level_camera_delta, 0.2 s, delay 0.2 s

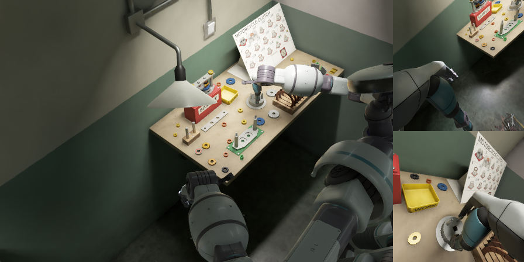R 228 1374 1520, 0 100 1, 2 -1 100, 40, tips 21 16 153, 21 98 155, 8 54 84. L -59 1193 727, 15 97 -20, 57 -25 -78, 119, tips 22 14 152, 30 -130 154, 6 -130 154. Base. Camera 1428, -5 73 68, 100 6 0

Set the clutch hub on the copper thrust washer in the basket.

R503485509500500500485t501521498i502480497m500500496 L500500500 B500500500
